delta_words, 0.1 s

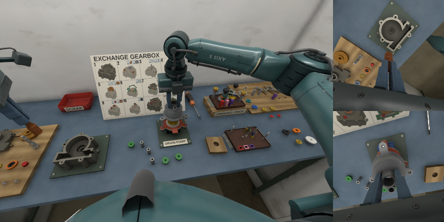R 27 330 372, 0 100 -1, 99 0 15, 25. L -378 253 228, 0 100 1, 55 1 -84, 5. Base. Head -9 45. Camera 1354, 0 70 71, 100 0 0

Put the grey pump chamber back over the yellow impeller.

R right 1 down 6 tipaway 0 close 25 L right 0 close 5 B500500500
